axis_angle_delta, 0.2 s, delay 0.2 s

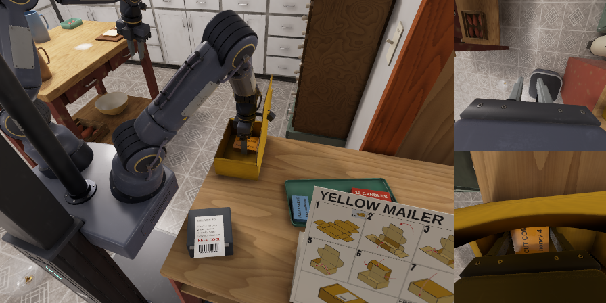R 404 -380 23, 1 0 -100, -99 -12 -1, 82. L 488 90 287, 4 21 -98, 5 -98 -21, 28. Base. Camera -308 -606 710, 66 29 -70, 35 -93 -5

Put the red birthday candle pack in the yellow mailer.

right position: -0.4 0.5 8.4; rotation: -0.38 -0.92 -0.08 0.1
left position: 0.0 0.0 0.0; rotation: -0.81 -0.58 -0.09 0.1
base: 0.0 0.0 0.0
